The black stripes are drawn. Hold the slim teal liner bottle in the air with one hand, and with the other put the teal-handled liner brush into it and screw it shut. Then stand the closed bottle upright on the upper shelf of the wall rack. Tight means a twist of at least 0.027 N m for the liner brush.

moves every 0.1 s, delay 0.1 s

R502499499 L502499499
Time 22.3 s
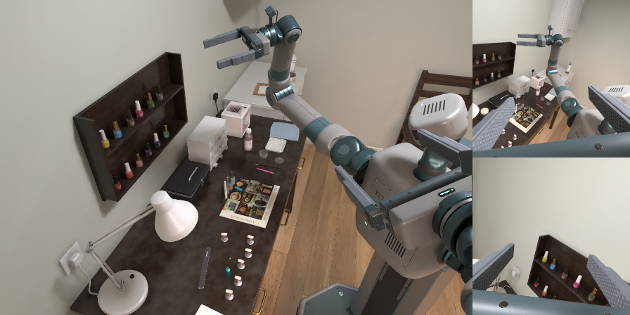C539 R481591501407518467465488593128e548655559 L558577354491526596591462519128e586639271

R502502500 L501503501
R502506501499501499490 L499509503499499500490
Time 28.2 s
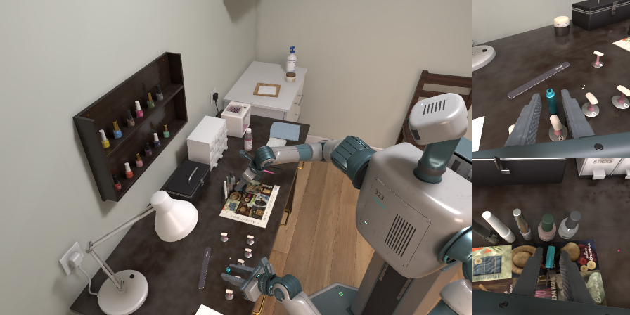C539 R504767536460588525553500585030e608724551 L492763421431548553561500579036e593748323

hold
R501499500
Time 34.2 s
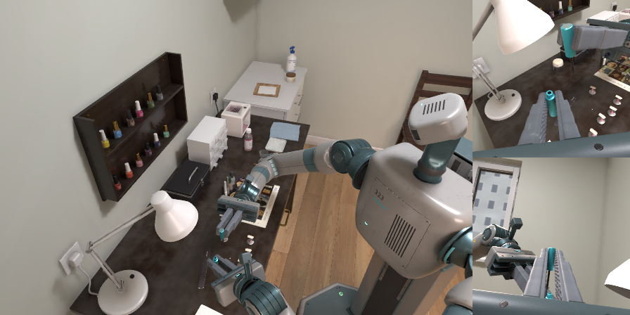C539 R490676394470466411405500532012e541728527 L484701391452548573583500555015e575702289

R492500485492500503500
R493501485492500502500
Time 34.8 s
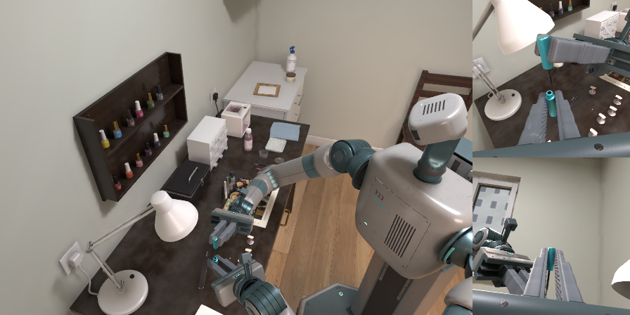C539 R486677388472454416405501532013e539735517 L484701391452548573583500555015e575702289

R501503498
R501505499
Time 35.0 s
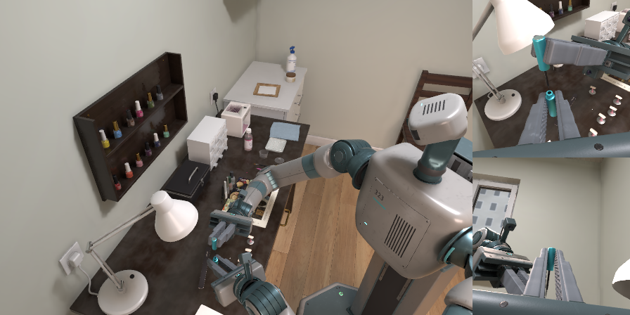C539 R486677387472453416405501532013e539735517 L484701391452548573583500555015e575702289

R502508500
R502511500
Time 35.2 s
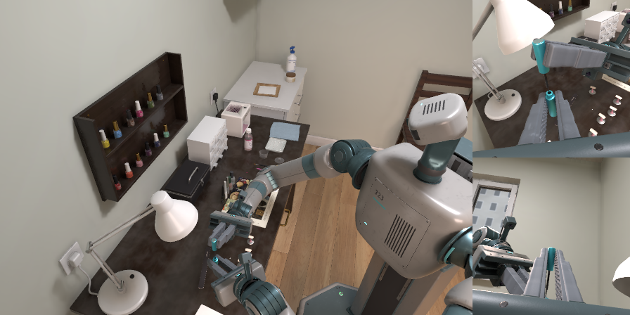C539 R486678387472453416405501532013e540735517 L484701391452548573583500555015e575702289

R502513500
R501514499
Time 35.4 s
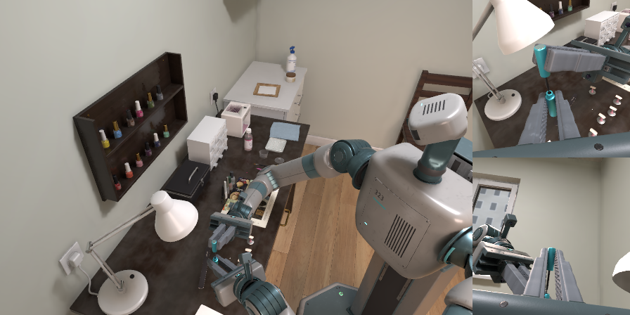C539 R486680387472453416405501532013e540735518 L484701391452548573583500555015e575702289

R501514499
R501513500
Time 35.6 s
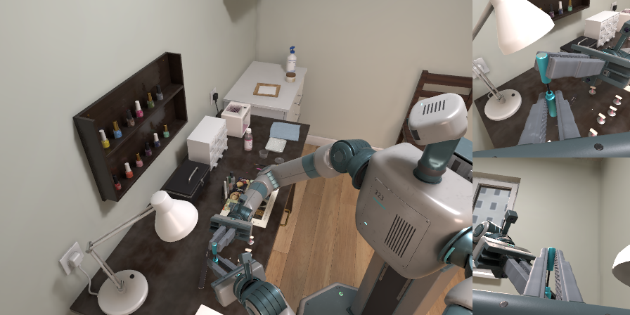C539 R486683387472453416405501532013e541735518 L484701391452548573583500555015e575702289

R502511500
R502509500
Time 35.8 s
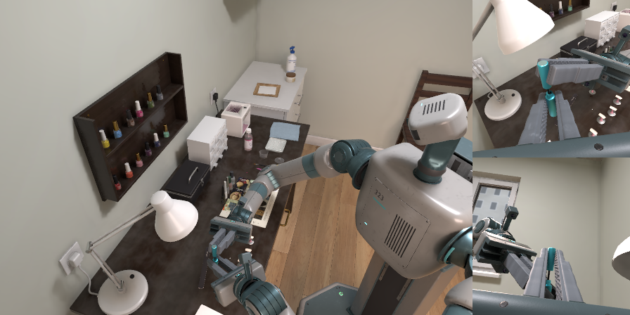C539 R486686387472453416405501532013e541735519 L484701391452548573583500555015e575702289

R502507499
R501506499
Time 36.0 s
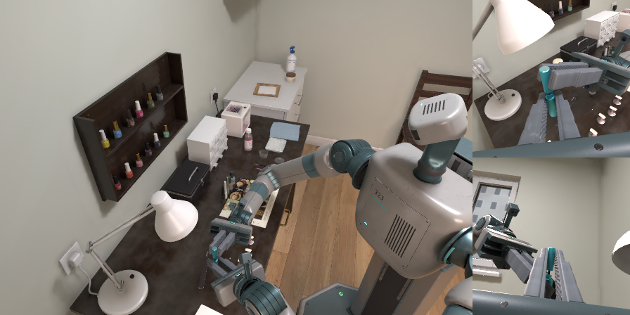C539 R486687387472453416405501532013e541735519 L484701391452548573583500555015e575702289

R501505499
hold
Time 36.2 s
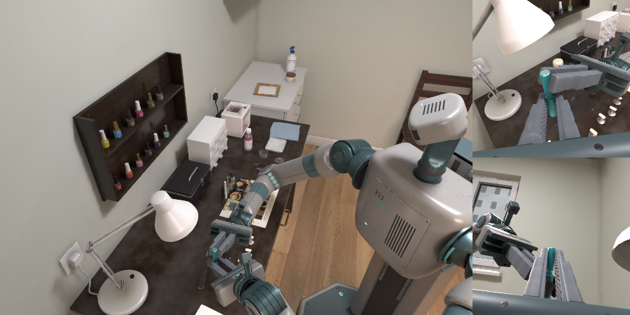C539 R486688387472453416405501532013e541735519 L484702391452548573583499555015e575702289

R502502500500500500500
hold
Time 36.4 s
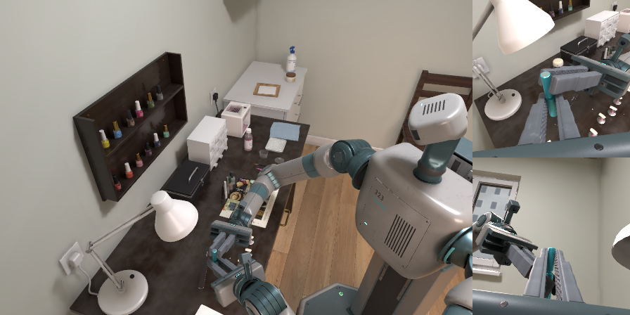C539 R486689387472453416405501532013e542735519 L484701390452548573583499555015e575702289

hold
hold
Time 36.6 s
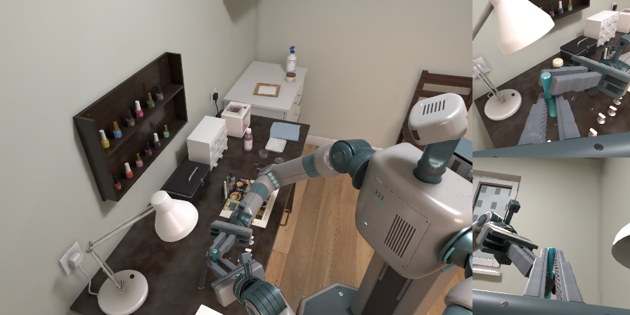C539 R486689387472453416405501532013e542735519 L484702391452548573583500555015e575702289

hold
R501499499
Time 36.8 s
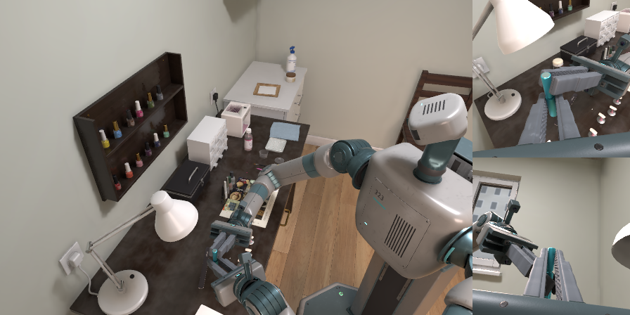C539 R486689387472453416405501532013e542735519 L484702391452548573583500555015e575702289

hold
hold
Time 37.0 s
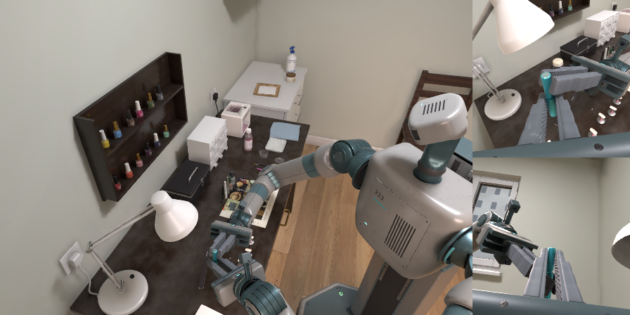C539 R486689387472453416405501532013e542735519 L484702391452548573583500555015e575702289

hold
hold
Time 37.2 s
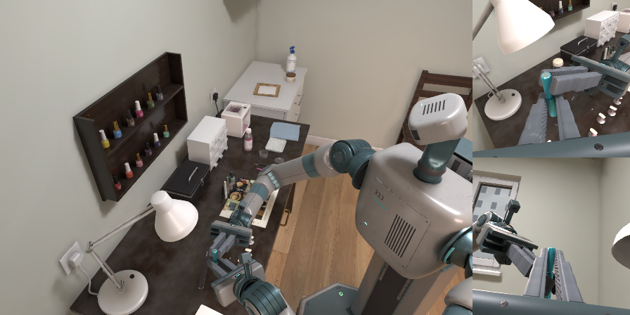C539 R486689387472453416405501531013e542735519 L484702390452548573583499555015e575702289

hold
hold
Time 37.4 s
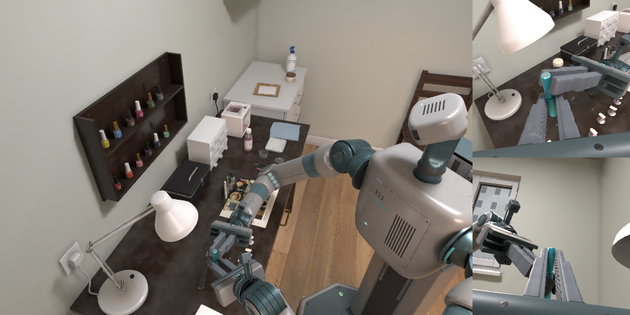C539 R486689387472453416405501531013e542735519 L484702391452548573583499555015e575702289

hold
hold
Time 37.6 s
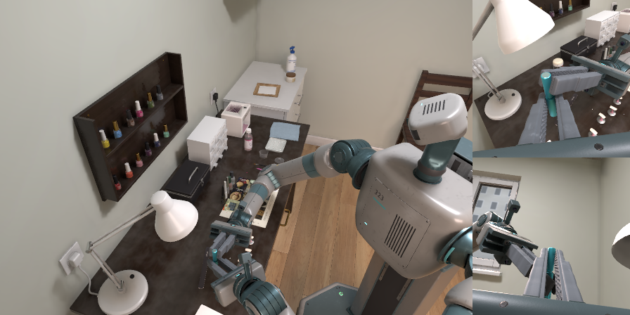C539 R486689387472453416405501531013e542735519 L484701391452548573583499555015e575702289

R502500499502500499511
R502500500506500498500
